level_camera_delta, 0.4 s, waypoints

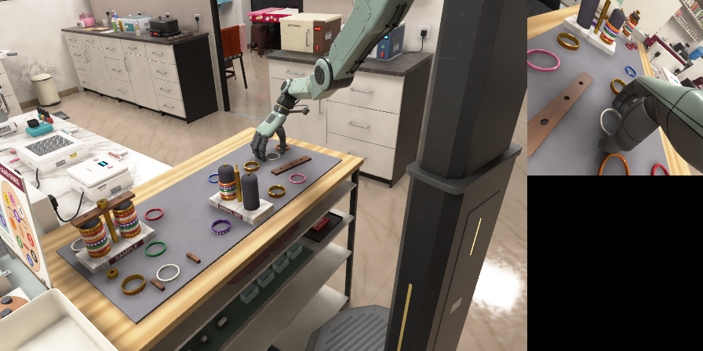R -15 696 1332, -1 100 -1, -82 -1 -57, 74, tips 21 8 149, 28 101 150, 5 100 150, -16 101 145. Base. Camera 723, -4 51 86, 100 7 0

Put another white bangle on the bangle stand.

R500506500500500500471t499513500i500487500m500490500r500488500 B500500500
